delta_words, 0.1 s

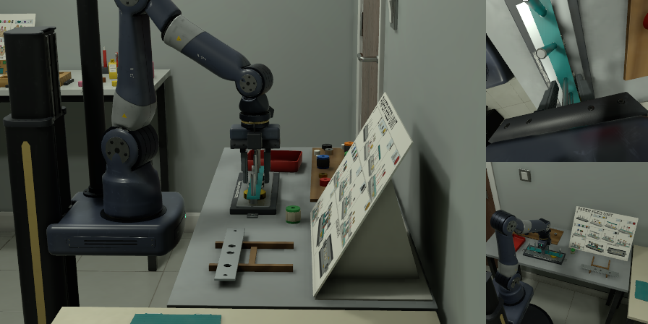R 20 527 1779, 0 100 0, 100 0 -7, 37. Base. Camera 570, -1 27 96, 100 2 0

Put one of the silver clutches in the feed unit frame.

R up 2 tipaway 0 open 5 B500500500
